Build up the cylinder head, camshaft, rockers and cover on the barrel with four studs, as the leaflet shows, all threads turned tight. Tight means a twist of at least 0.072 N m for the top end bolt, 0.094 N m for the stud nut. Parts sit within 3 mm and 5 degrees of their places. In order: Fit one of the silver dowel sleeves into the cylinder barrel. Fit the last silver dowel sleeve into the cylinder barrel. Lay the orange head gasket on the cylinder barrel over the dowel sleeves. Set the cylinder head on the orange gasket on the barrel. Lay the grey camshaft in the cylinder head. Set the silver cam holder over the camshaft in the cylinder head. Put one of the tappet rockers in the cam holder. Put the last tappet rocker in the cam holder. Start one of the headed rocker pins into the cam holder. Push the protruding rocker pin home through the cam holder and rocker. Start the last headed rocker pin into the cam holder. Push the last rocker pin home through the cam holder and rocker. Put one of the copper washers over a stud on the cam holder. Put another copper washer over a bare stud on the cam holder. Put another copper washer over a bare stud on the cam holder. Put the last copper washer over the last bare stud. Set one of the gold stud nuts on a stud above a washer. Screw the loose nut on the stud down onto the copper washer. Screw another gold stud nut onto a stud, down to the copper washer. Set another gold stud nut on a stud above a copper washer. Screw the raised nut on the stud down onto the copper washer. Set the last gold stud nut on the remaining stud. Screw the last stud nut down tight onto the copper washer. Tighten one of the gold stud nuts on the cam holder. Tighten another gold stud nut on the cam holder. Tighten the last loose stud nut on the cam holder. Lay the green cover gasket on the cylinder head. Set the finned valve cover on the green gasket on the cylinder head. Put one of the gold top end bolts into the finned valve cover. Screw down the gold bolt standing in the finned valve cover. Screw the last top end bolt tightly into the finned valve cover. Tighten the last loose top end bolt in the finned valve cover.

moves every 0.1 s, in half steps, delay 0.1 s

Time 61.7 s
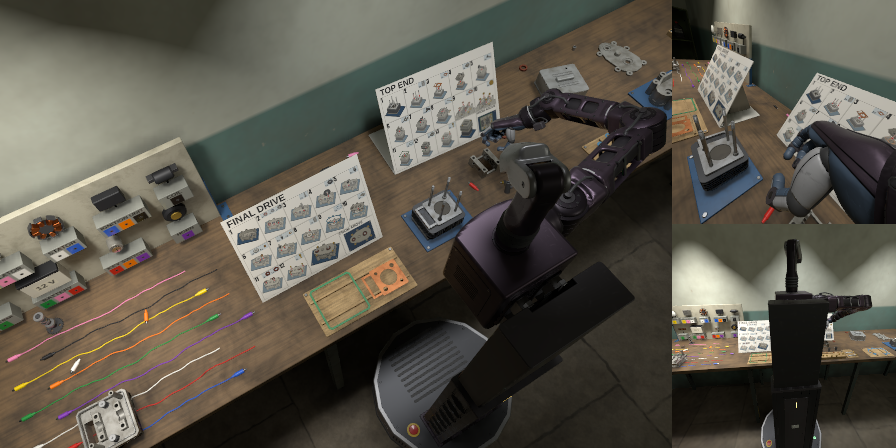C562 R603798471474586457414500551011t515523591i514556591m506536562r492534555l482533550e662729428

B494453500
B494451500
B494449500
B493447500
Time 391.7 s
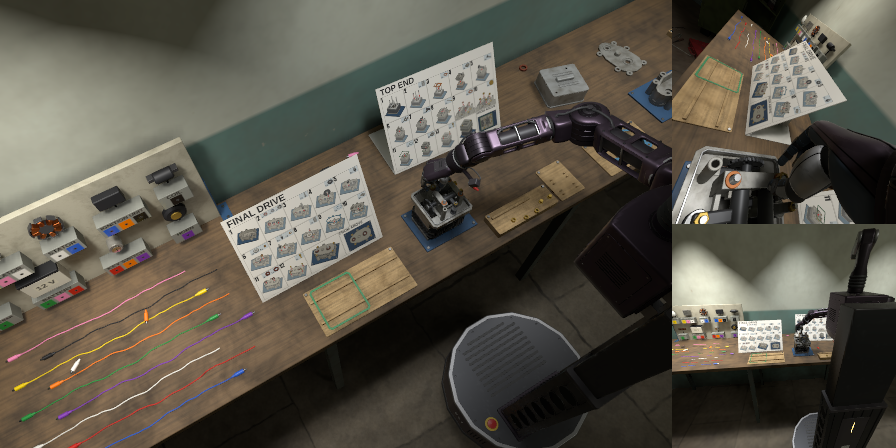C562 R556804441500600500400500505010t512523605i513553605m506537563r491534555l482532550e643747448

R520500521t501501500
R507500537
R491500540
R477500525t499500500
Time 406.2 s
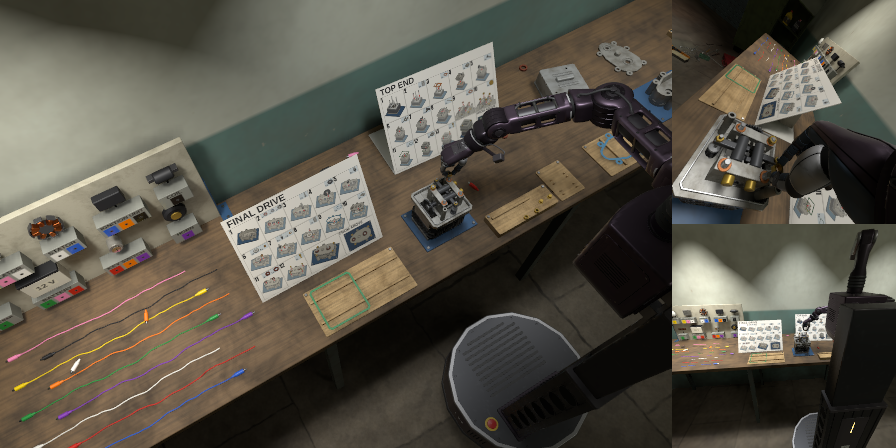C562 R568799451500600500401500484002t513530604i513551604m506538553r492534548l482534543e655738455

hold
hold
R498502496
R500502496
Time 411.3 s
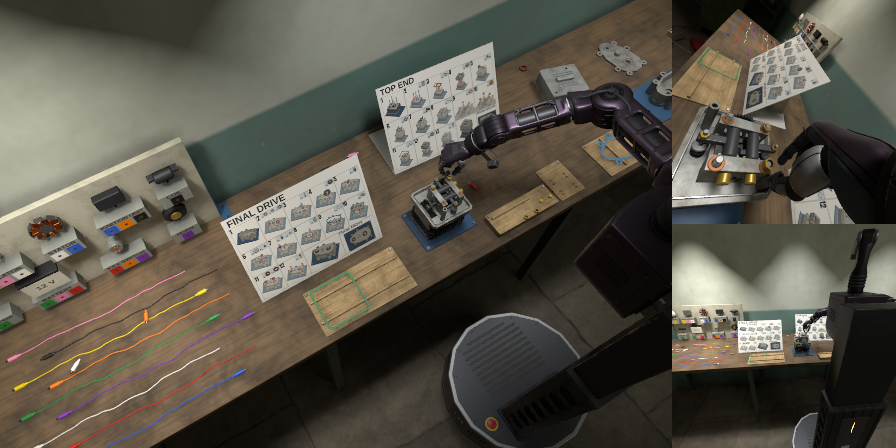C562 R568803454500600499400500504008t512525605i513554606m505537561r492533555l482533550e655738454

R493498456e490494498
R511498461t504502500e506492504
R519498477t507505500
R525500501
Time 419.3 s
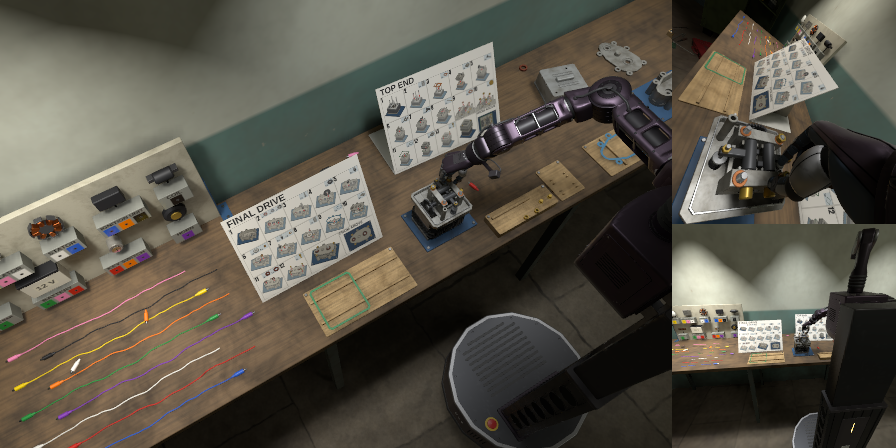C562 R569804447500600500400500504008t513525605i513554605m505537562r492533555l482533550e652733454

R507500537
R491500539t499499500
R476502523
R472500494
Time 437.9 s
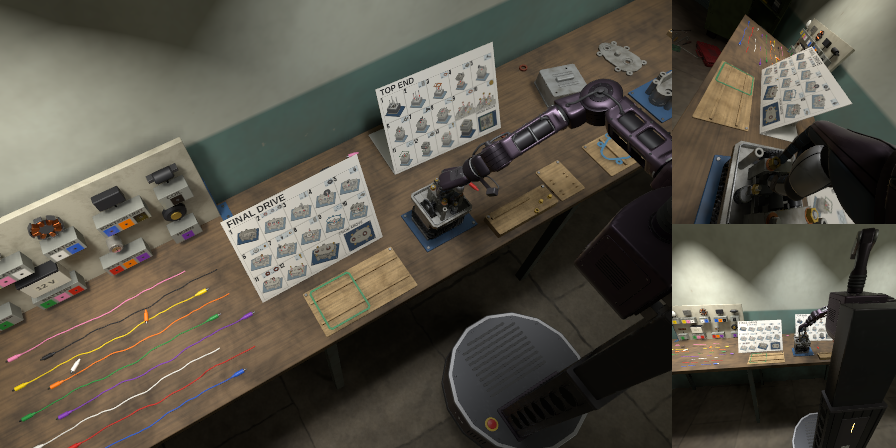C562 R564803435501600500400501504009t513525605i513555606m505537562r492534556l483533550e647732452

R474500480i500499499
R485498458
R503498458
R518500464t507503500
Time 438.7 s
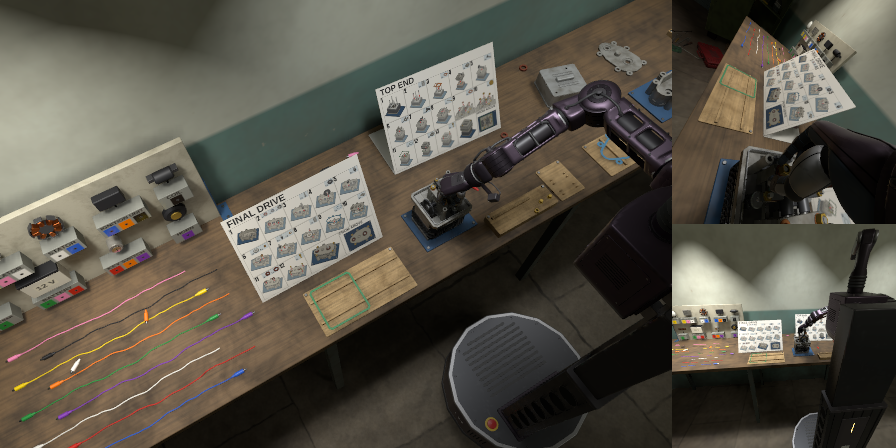C562 R565804430500600500400500503008t514526604i513555605m505537562r492534556l483533550e646733452

R482502536
R471500510
R474498480i500499500
R485498458
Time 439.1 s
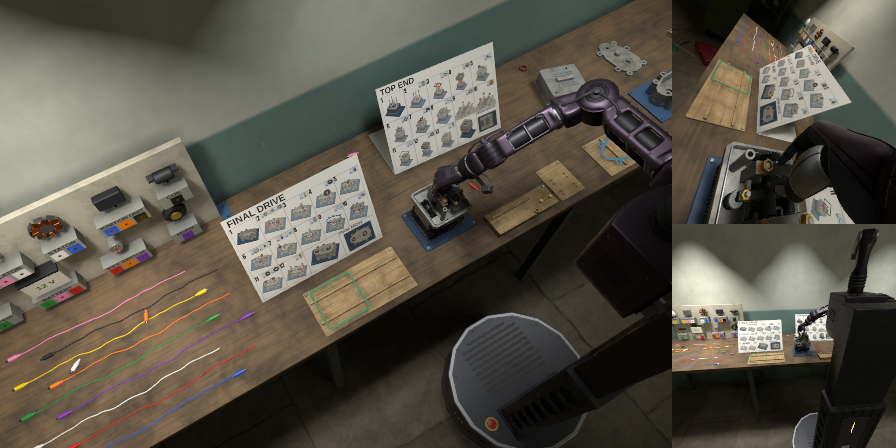C562 R561804435501600500400501504008t513525604i513554605m505537562r492534556l483533550e644731451

R503498458
R518500464t506504500
R525500487
R524500512t501502500
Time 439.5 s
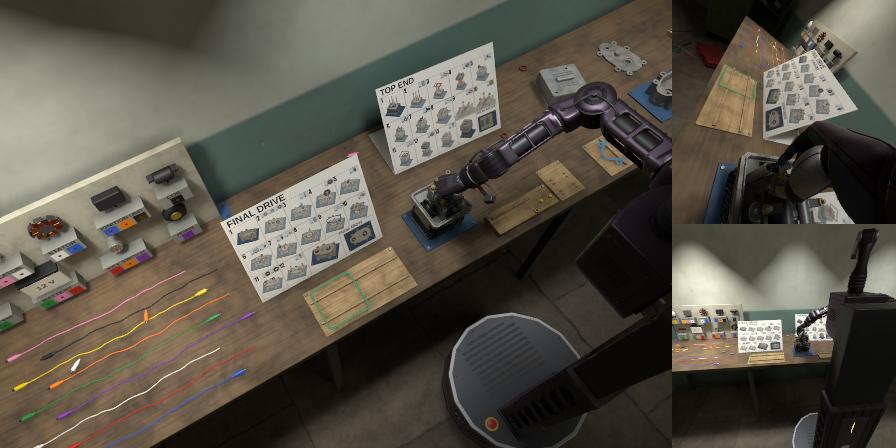C562 R563804428500600500400500504009t513524604i513554605m505537562r492534556l483533550e643733451

R514500531
R499500541
R483502533e487486496
R471500510i500496499
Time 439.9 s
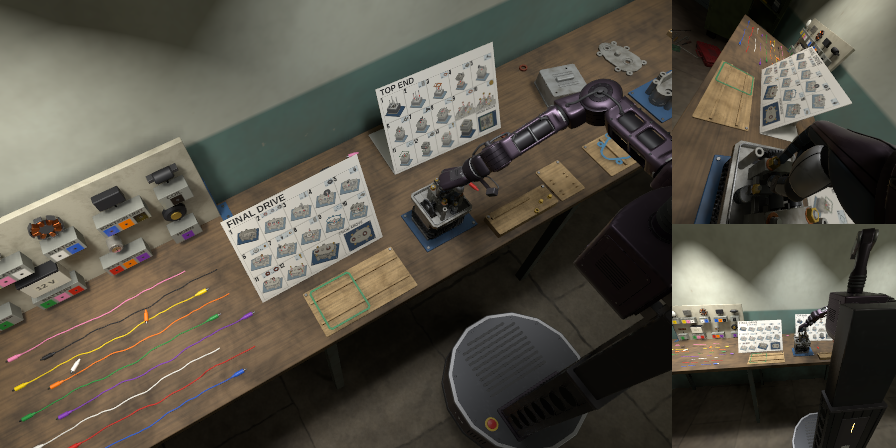C562 R565804435501600500400501504009t513525604i513555606m505537562r492534556l483533550e646732452

R472498481i500499500
R485498458
R505500457
R518500464t506503500
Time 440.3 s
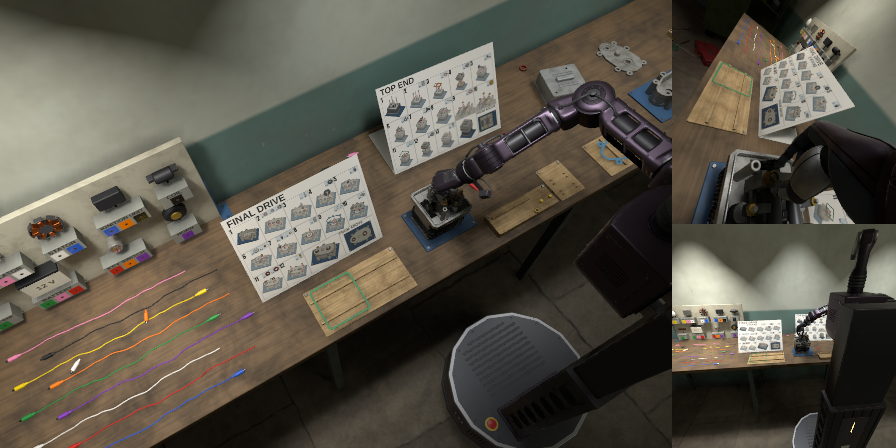C562 R561804431501600500400501504012t506521605i513554605m505537562r492534556l483533550e642732450

R523498488t506506499
R524500512t502502500
R514500531t500501500
R500500540t499499500
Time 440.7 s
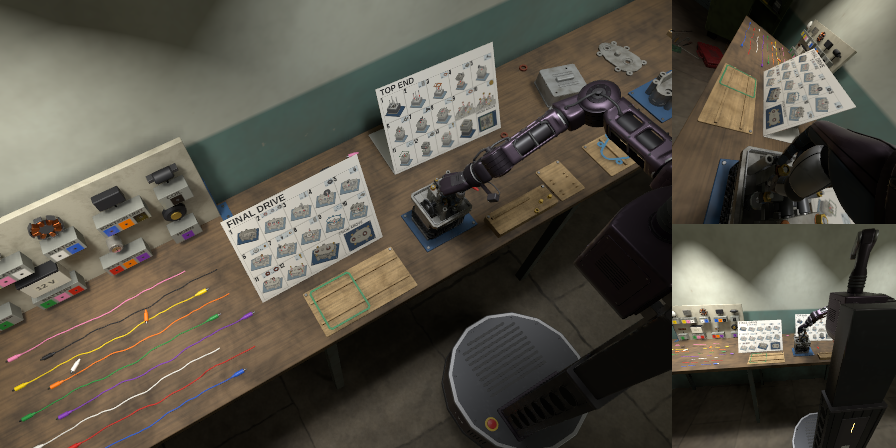C562 R565804430500600500400500504008t513526604i513555606m505537562r492534556l483533550e645733452

R483502533
R471500510i500496499e474492489
R474498480i500499500e471496488
R484498459
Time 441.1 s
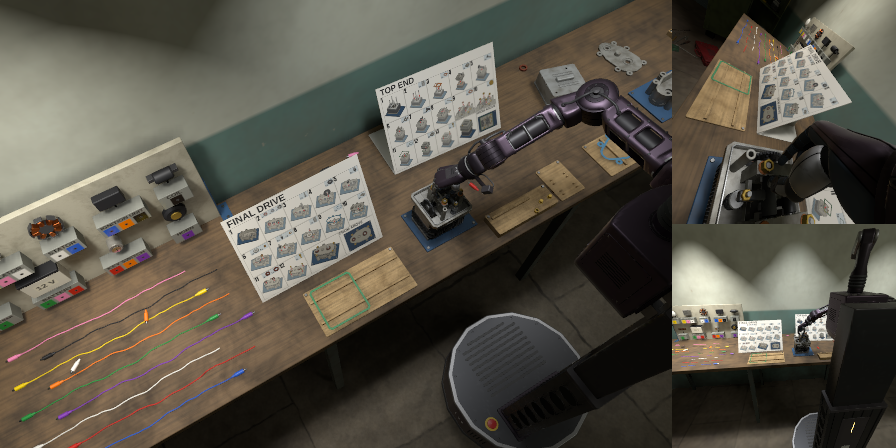C562 R561804435500600500400500504008t513525604i513554605m505537562r492534556l483533550e643731451

R503500458
R518500466t507504500
R525498487t507506500
R523498511t502502500
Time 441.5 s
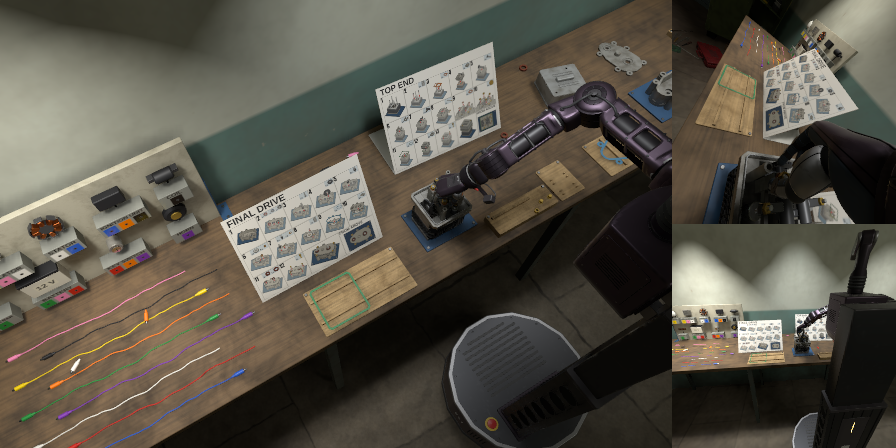C562 R563804428500600500400500504009t512524604i513554606m505537562r492534556l483533550e642733451

R514500531
R500500540t499500500
R483502533i499496499
R473502514
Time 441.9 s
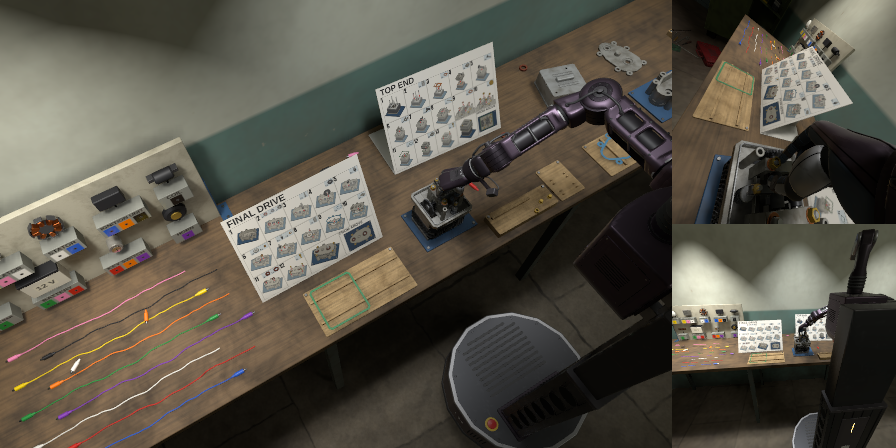C562 R565804435500600500400500504009t513525605i513555606m505537562r492534556l483533550e646731452

R478500500
hold
R498498496
hold
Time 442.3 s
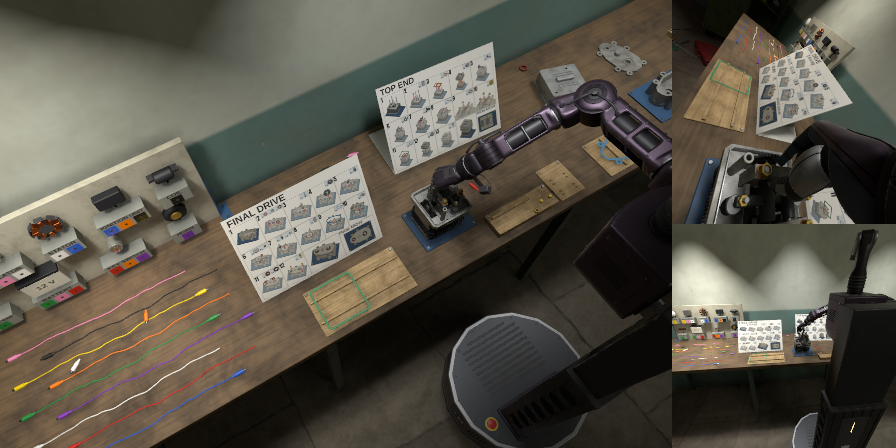C562 R561804435501600500400501504008t513525605i513553605m505537562r492534556l483533550e643731451

R500500496
R495500478e491498496
R493500461
R503498458
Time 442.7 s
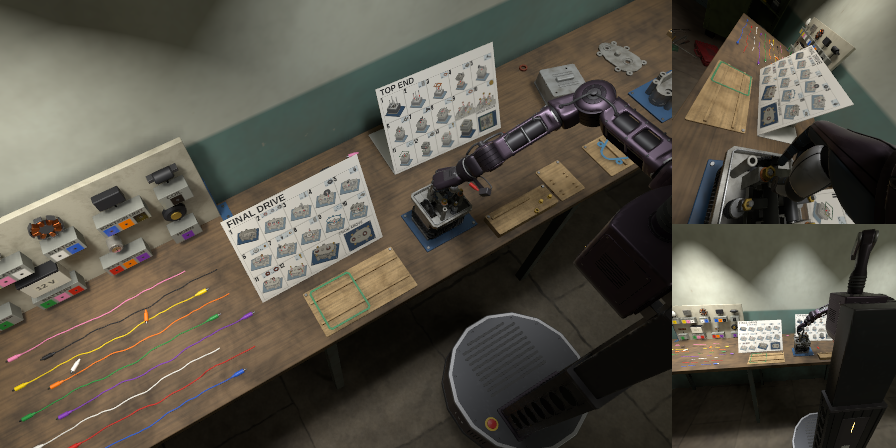C562 R561804433501600500400501504009t510524605i513553605m505537562r492534556l483533550e642731451

R518498464
R524498485t507505500
R525500510t502502500
R514500531
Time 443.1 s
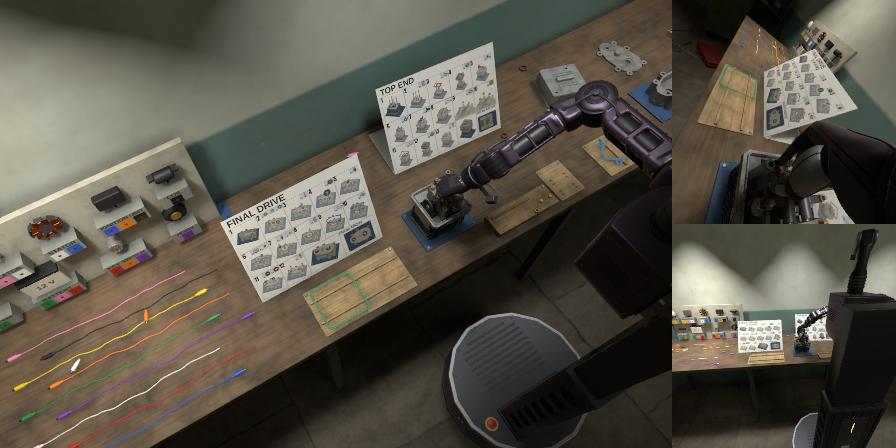C562 R564804429500600500400500504008t513525605i513553605m505537562r492534556l483533550e644732451

R499500541t499500500
R482500536
R471500510e471492488
R474500480
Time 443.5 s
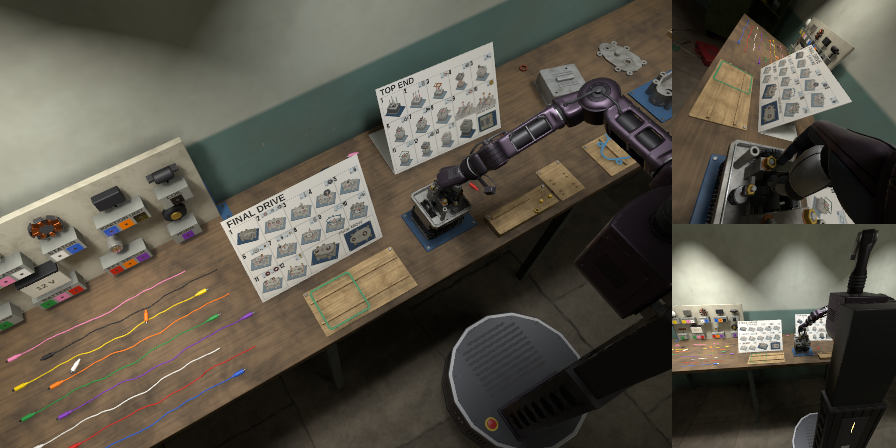C562 R563804435500600500400500504008t513525605i513554605m505537562r492534556l483533550e645731452

R486500460
R503498458
R518498466t507503500
R525498487t507506499
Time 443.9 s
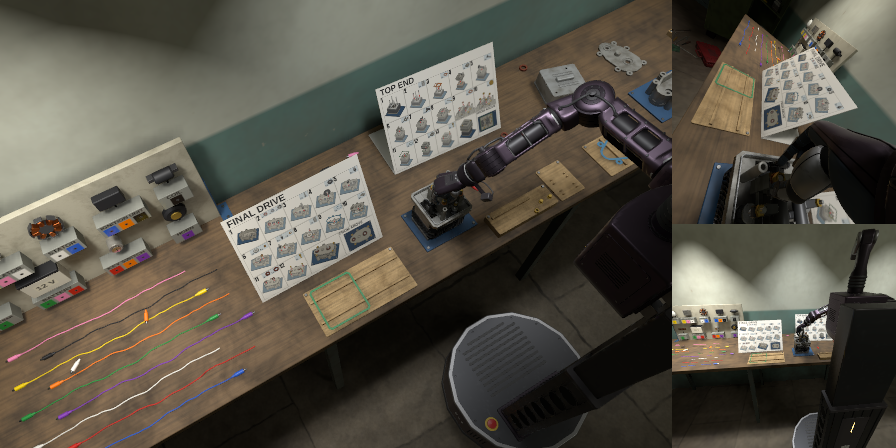C562 R562804429500600500400500504011t510522605i513553605m505537562r492534556l483533550e641732450

R525500510t502502499
R514500531
R499500541t499499500
R482502536
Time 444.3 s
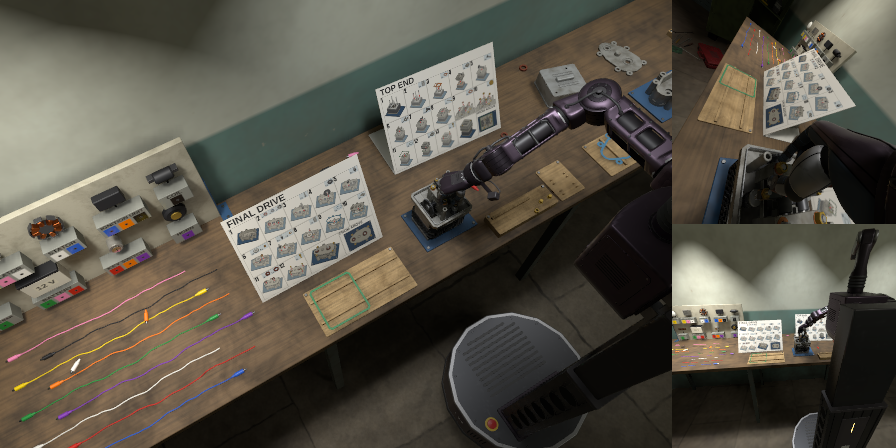C562 R565804432500600500400500503010t513526604i513558606m505537562r492534556l483533550e645732452

R471500510e471492488
R474498480e470494486
R485500458e485506492
R503500458e499512498
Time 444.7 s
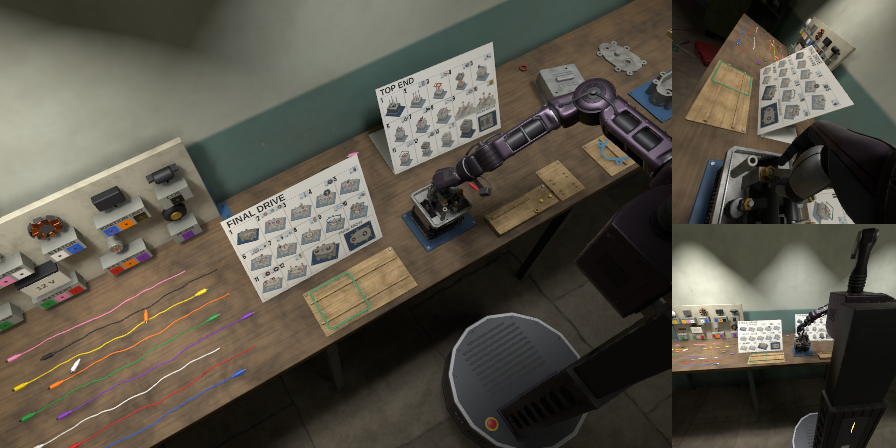C562 R561804433501600500400501504010t509523604i513553605m505537562r492534556l483533550e641730450

R518498466t506503500e512508505
R526498489t506506500e521502510
R526502511t502502500e524496512
R514500531t500501500
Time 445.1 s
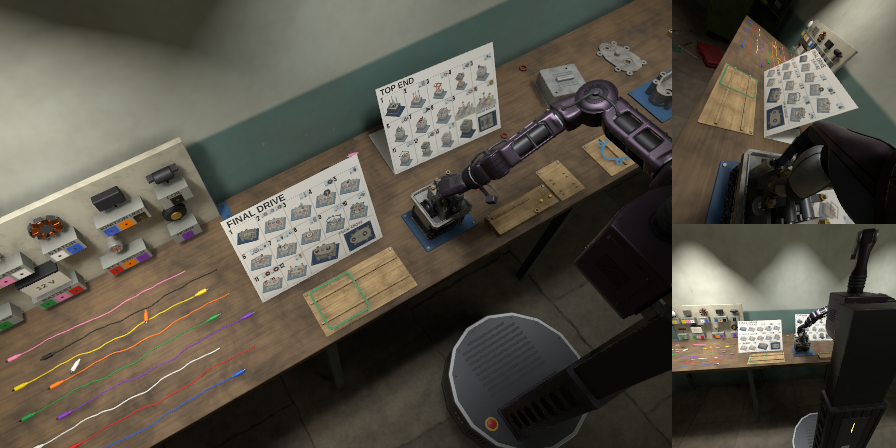C562 R565804429500600500400500504008t513525605i513553605m505537562r492534556l483533550e643732451

R498500539t499500500
R483500533
R471500510
R474498480
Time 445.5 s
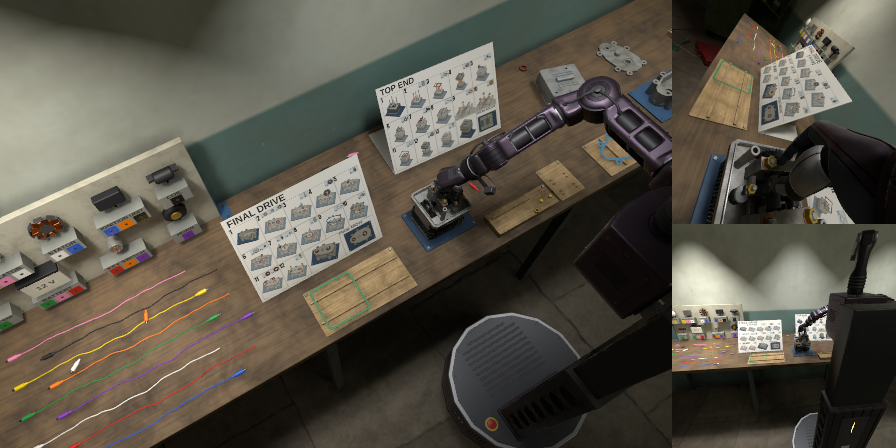C562 R563805435501600500400501504008t513525605i513554605m505537562r492534556l483533550e644730452

R484498459
R503500458
R518500466t507503500
R525498487t507506499
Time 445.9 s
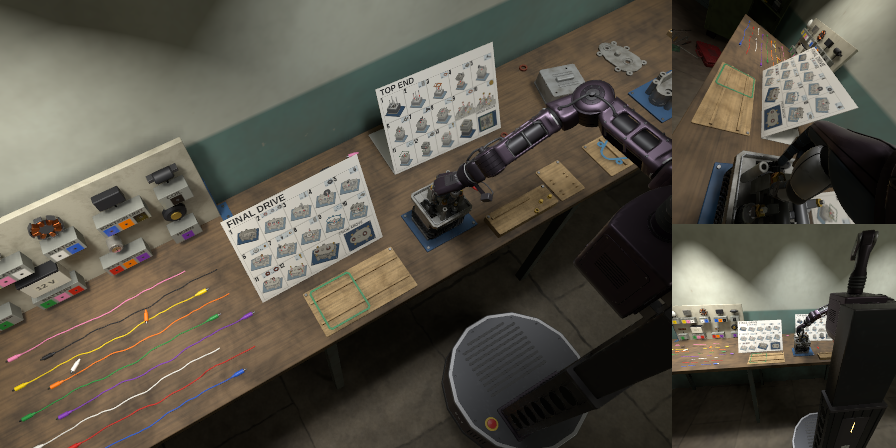C562 R562805429501600500400501504011t510522605i513553605m505537562r492534556l483533550e641731450

R526500511t502502500
R514500531
R499500541e501482502
R482502536
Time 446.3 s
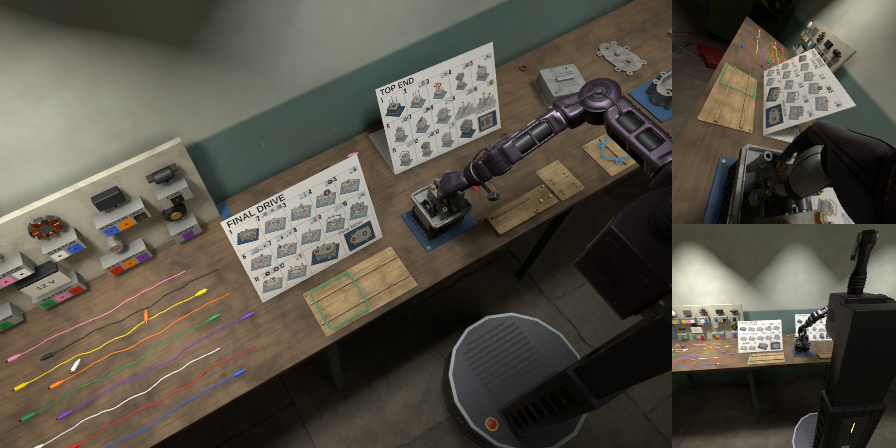C562 R565804432500600500400500503010t513525605i513558606m505537562r492534556l483533550e645731452

R471500510
R474498480
R485498458
R503500458
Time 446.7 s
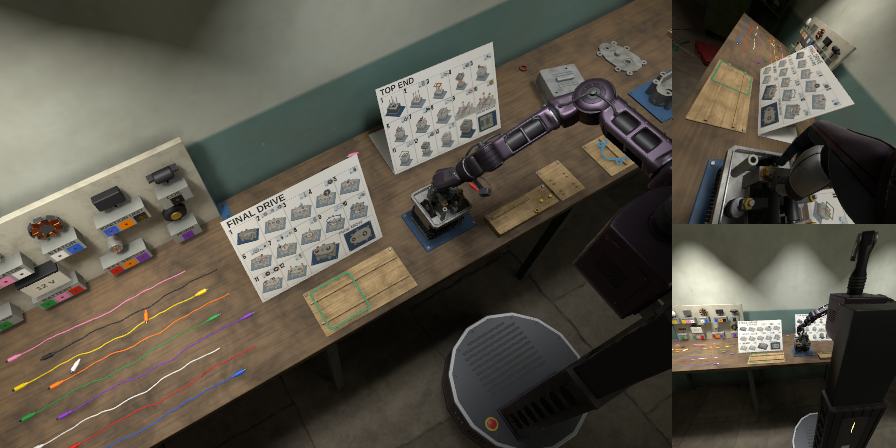C562 R561805433501600500400501504009t510524605i513553605m505537562r492534556l483533550e641730450

R518500466
R523498488t506506499
R523500511t501502499i500501500
R514500531
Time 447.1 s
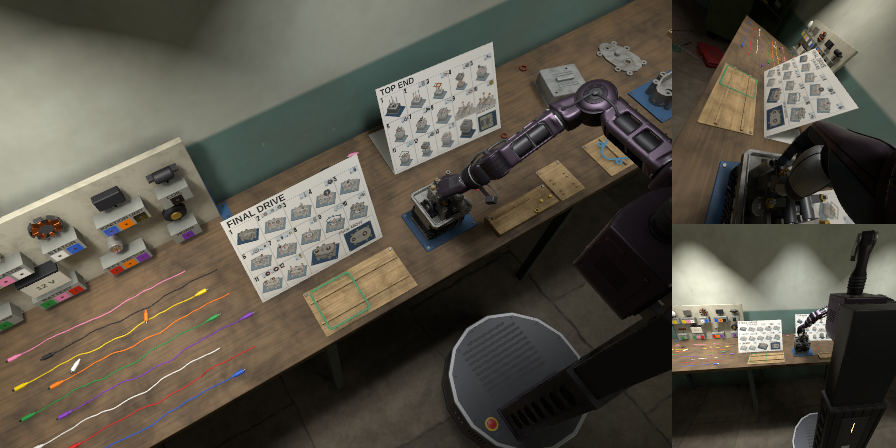C562 R564805429500600500400500504007t513525605i513553605m505537562r492534556l483533550e643731451

R500500540t499499500
R484500535i499496499e496504497
R471500510e484512490
R474500480i500499500
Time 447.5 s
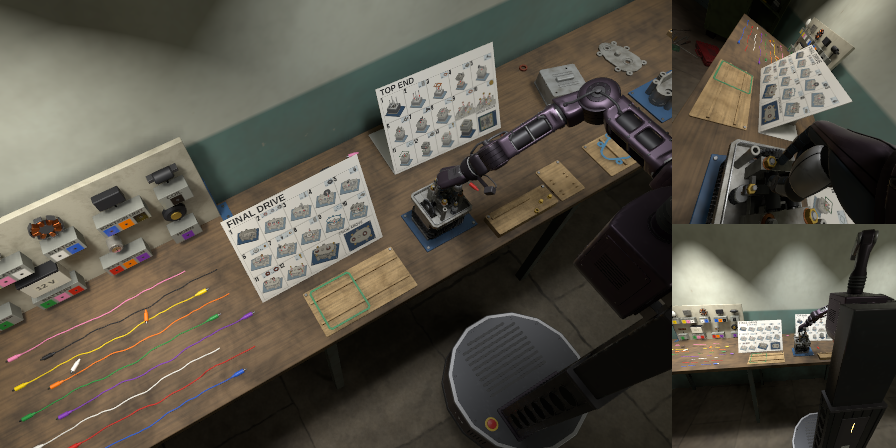C562 R563804435500600500400500504008t513525604i513554605m505537562r492534556l483533550e645731452

R485500458
R503500458
R517498467t505504500
R524498490t504506499
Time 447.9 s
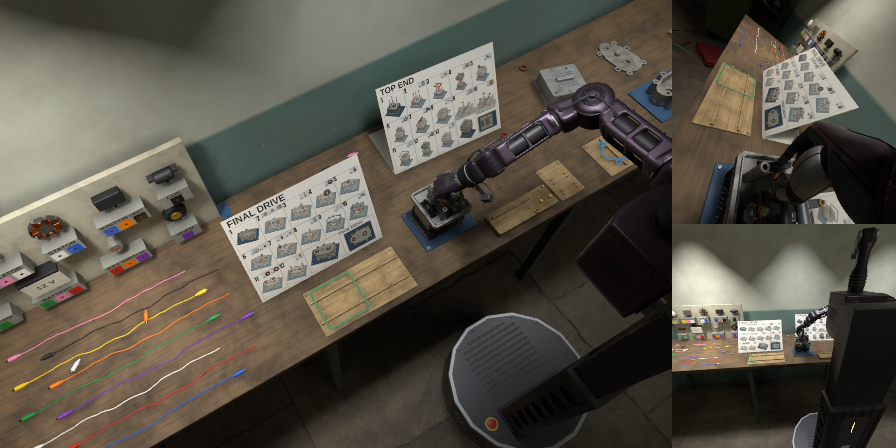C562 R562805429501600500400501504011t511522605i513554605m505537562r492534556l483533550e642733450

R524500512t501502500
R514500531
R500500540
R484500531i500495499
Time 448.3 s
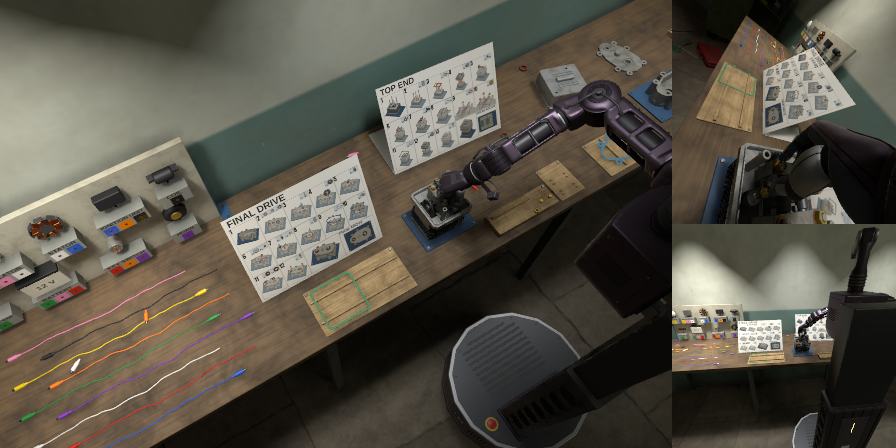C562 R565805432500600500400500504010t513525605i513558606m505537562r492534556l483533550e646733452

R472500507i500496499e472492490
R472500481e471498488
R483498462e482504491
R499486471i500501500e497496499
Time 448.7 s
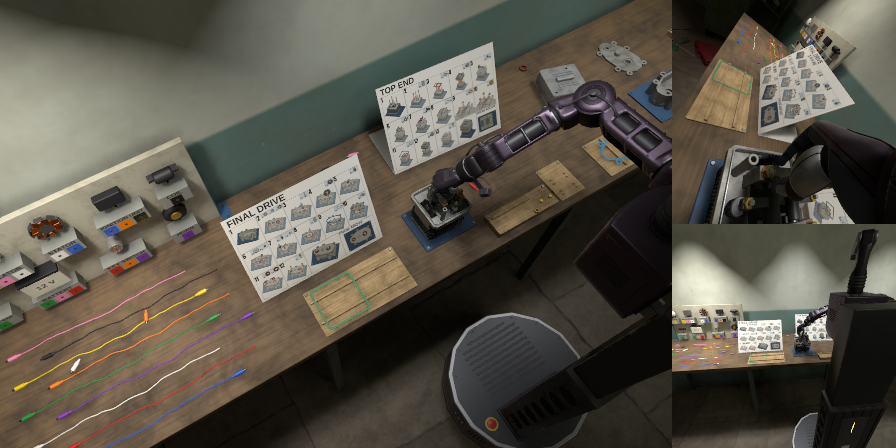C562 R561805433501600500400501504010t509523605i513553605m505537562r492534556l483533550e642732451

R512478487e510484506
R512482501t506506499e513484507
R508494503t503504499e512496505
R505500502t501501499
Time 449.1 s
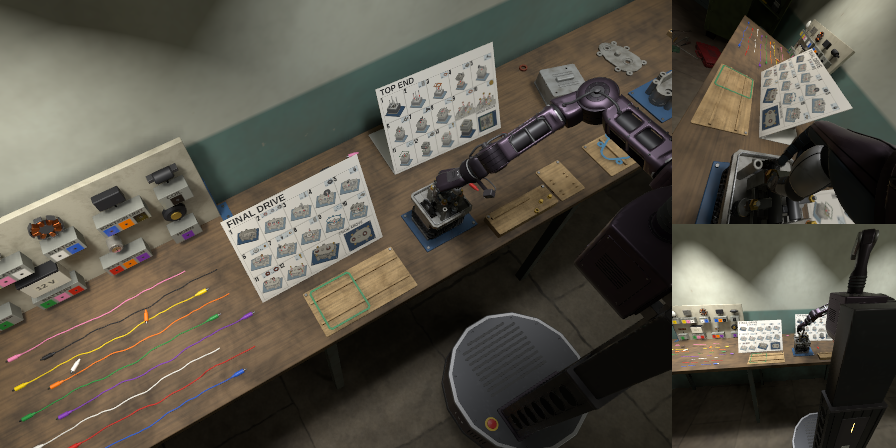C562 R563802431500600500400500504008t513525605i513554605m505537562r492534556l483533550e643730451

Rt499500500
Rt499499500
hold
R504496498t500497500i500503500
R533480503500506500500
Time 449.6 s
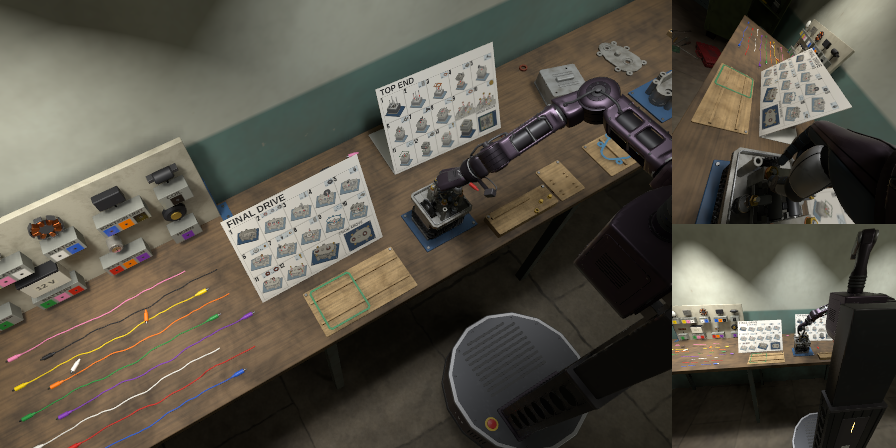C562 R563802432501600500400501504008t513525604i513554605m505537562r492534556l483533550e644730452

R567468508500512500500
R594488513500516500500
R608518514500518500500
R608542514500518500500e599534514
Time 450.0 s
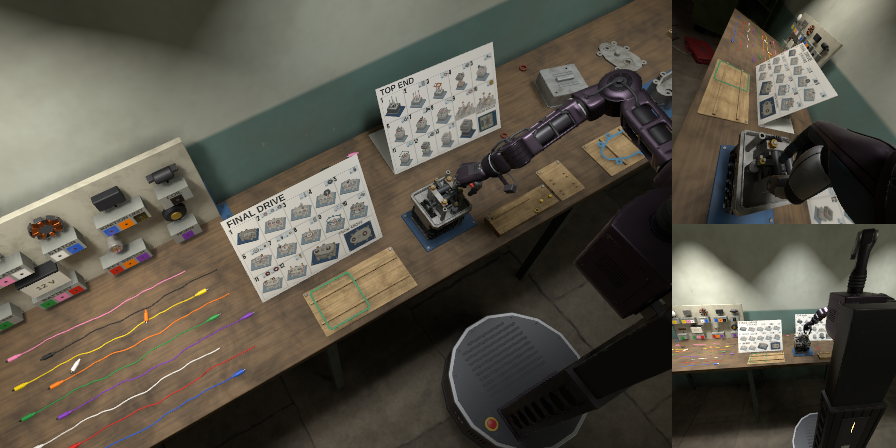C562 R579799434500600500401500513012t513523604i513556605m505537562r492534556l483533550e656729456

R604554514501516497500
R601560513501516497500
R601562513500516500500
R601560513500516500500
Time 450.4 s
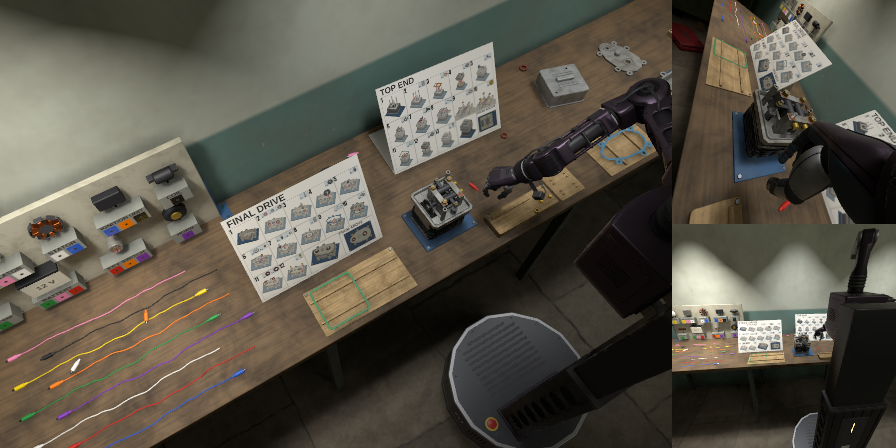C562 R602811438500600500403500526012t513523604i513556605m505537562r492534556l483533550e678738457

R601560513499518498500e595532474
R601560513500518500500e592524469
R601560513502516499500
R602560515502516499500
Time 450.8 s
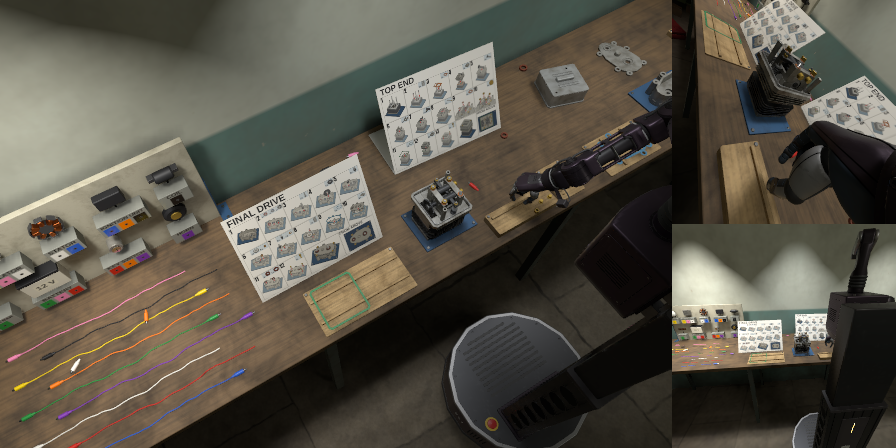C562 R624824441500600500408500538012t513523604i513556605m505537562r492534556l483533550e699746452

R595556514500516500500
R558534508499510498500
R519512502
R497500499
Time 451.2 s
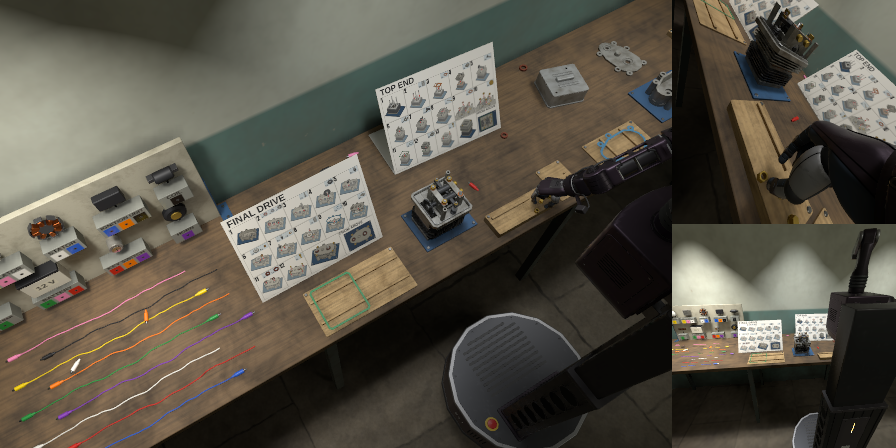C562 R641833444501600500411500546012t513523604i513556605m505537562r492534556l483533550e714749443

hold
hold
hold
hold
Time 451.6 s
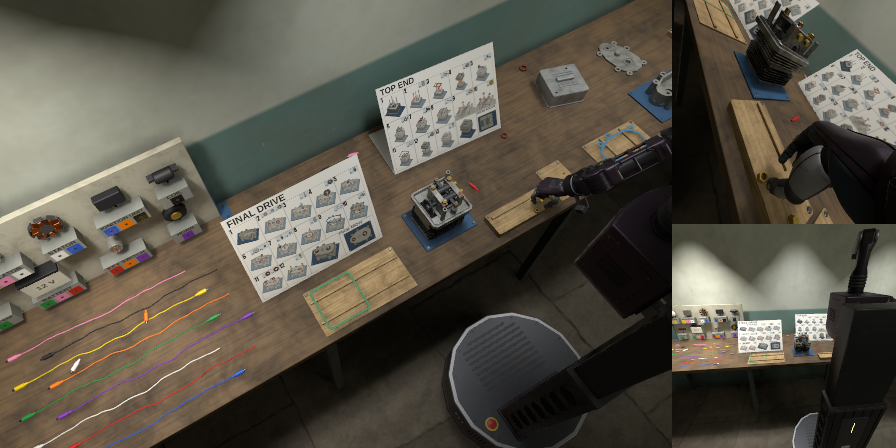C562 R641833444501600500411501546012t513523604i513556605m505537562r492534556l483533550e714749443

Re512512487
Re519522479
R499500498e519524477
Re518522477
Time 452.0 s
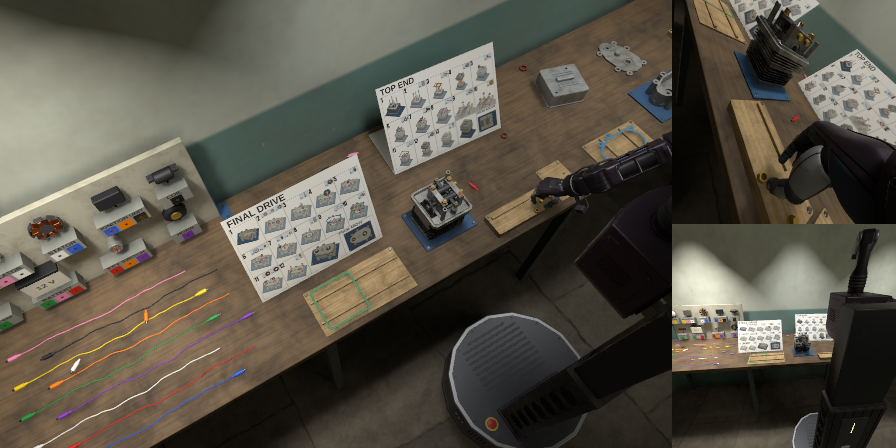C562 R641833444501600500411501546012t513523604i513556605m505537562r492534556l483533550e716752441

Re516520478
hold
hold
hold
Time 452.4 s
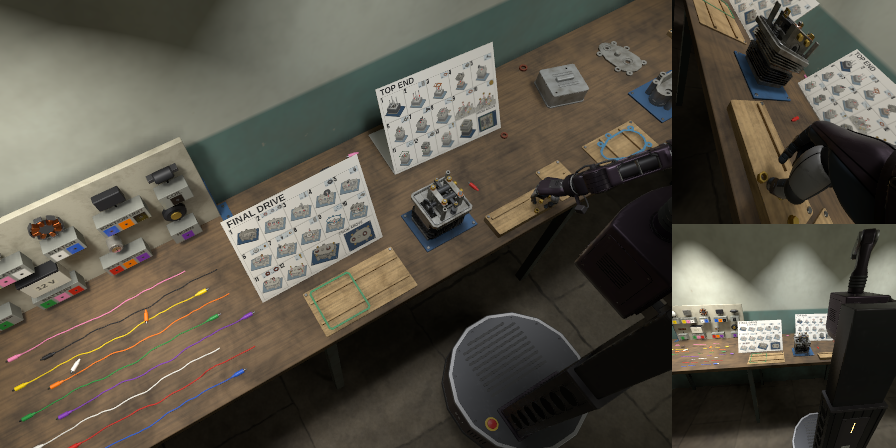C562 R641833444501600500411501546012t513523604i513556605m505537562r492534556l483533550e719756437

R499522498501500502500
R501542497
R498542496501502502500
R497530499
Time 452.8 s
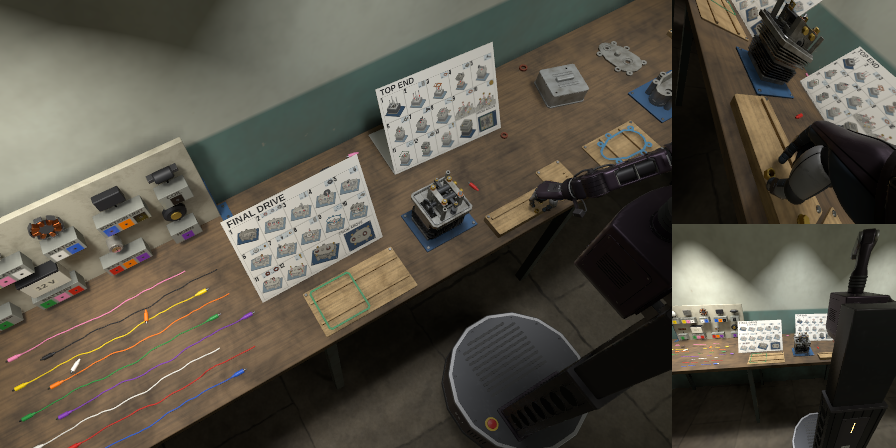C562 R641839444500600500411500546012t513523604i513556605m505537562r492534556l483533550e718758437

R497514499
hold
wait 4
R498500501
hold
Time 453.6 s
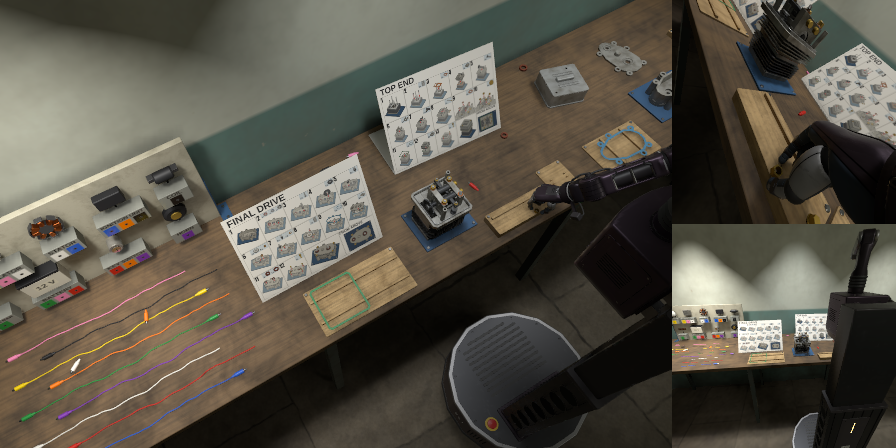C562 R640842444500600500412499547012t513523604i513556605m505537562r492534556l483533550e717761436

hold
hold
Rt500505500i500496500
hold
Ri500496500
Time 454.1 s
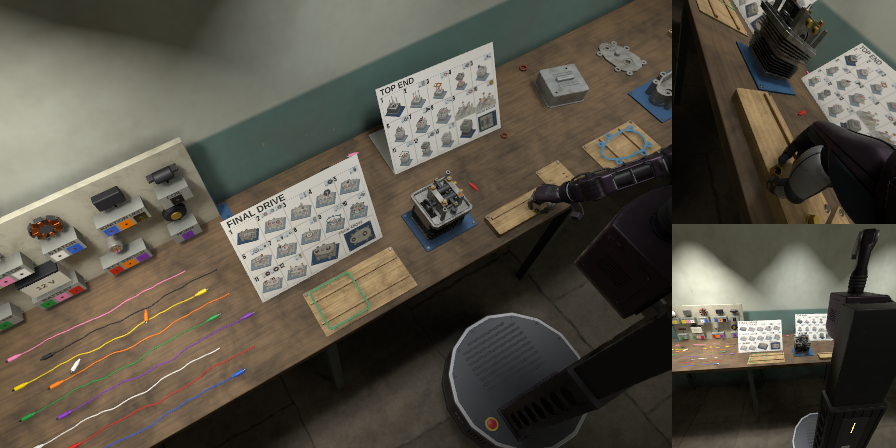C562 R640842444500600500412499547009t513525604i513555605m505537562r492534556l483533550e717761436

Rt500504500i500496500
Ri500496500
Rt499504500i500496500
Rt500502499i500497499
Rt500507497i501493497m500499498r500500498l500500498
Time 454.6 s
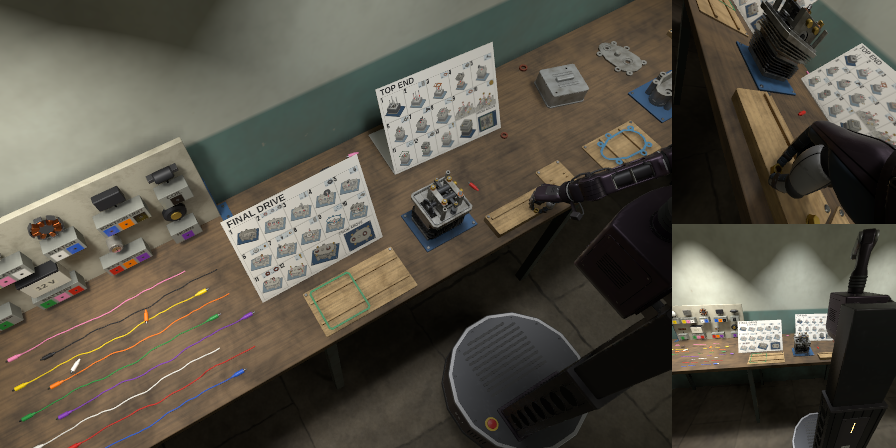C562 R640842444500600500412499547004t513528605i513551606m505537562r492534556l483533550e717761436

Rt501508497i501492497m500500497
Rt501509497i501492497r500500497l500500498
Ri501492498m500500497l500500498
Rr500500498
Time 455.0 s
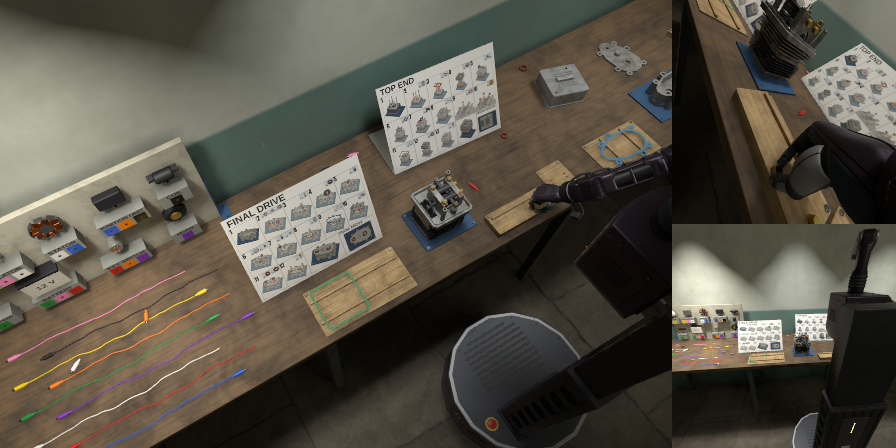C562 R640842444500600500412499547003t513529604i513550605m505537560r492534554l482533548e717761436

R499492498m500500497r500500498l500500498
R497478499500498500500
R486454498500496500500t501508498m500500497r500500498l500500498
R470426498500492500500
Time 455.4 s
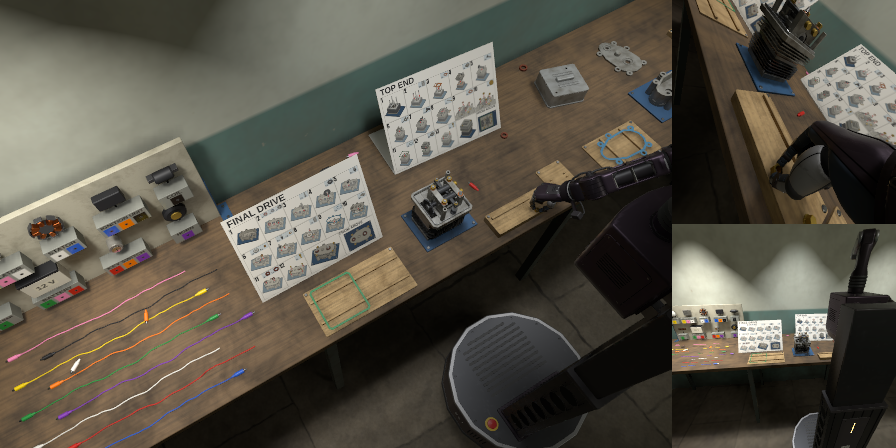C562 R640840444500600501412499547002t513529604i513550605m505537557r492534551l482533546e718760436

R460410496500490500500m500500498r500500498l500501498
R457404495500488500500
R457404495500486500500m500501498r500501498l500501498
R455404496499488498500
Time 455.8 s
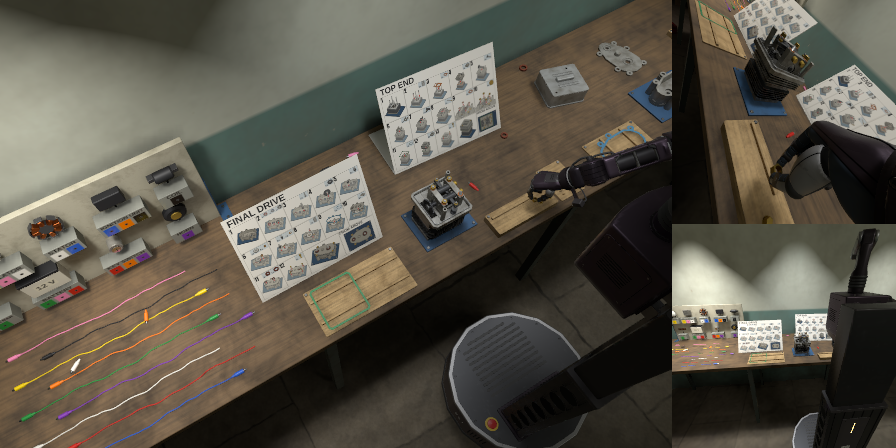C562 R633822443499600501408499540003t513529604i513550605m505537554r492533549l482534544e716752441

R450410494499486498500
R438418493500482500500
R425430494500478500500
R412448491498476501500r500501499e421478538
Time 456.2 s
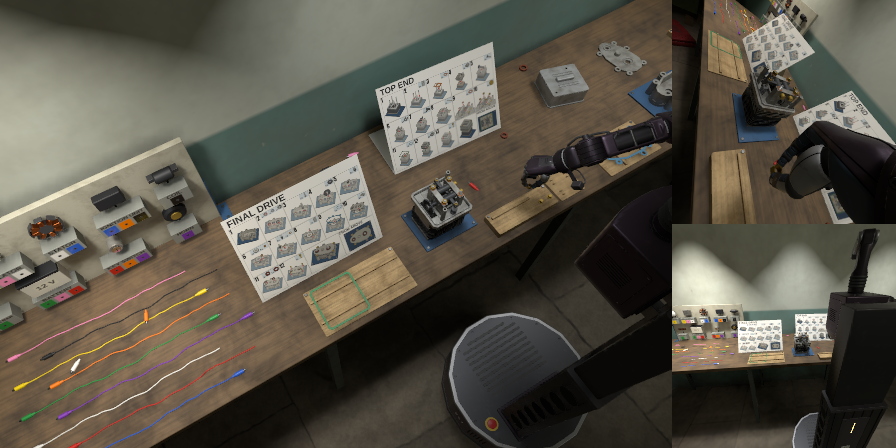C562 R622802443500600501404500530003t513529604i513550605m505538553r492534548l482535543e709746447

R403468491498474501500
R398484489500470500500
R395496488500470500500
R396504490500470500500
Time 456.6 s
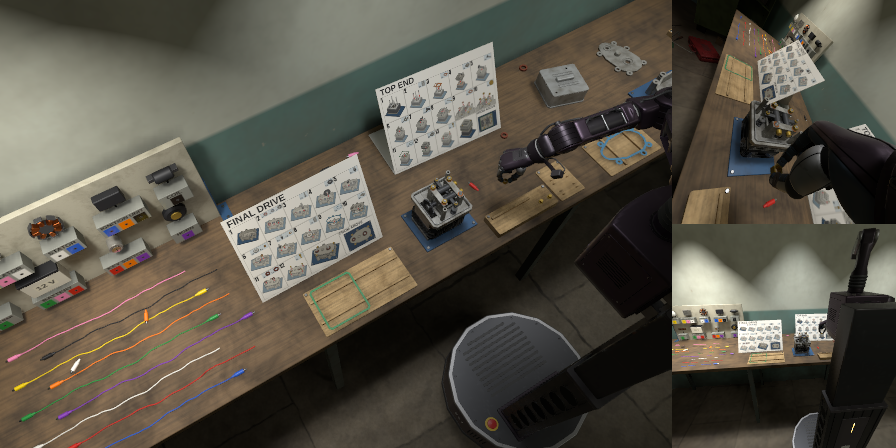C562 R602794441500600500400500510003t513529604i513550605m505538553r492535547l482535543e690743455

R400514488501472502500
R402526489501472502500
R426526491501478502500
R466514495
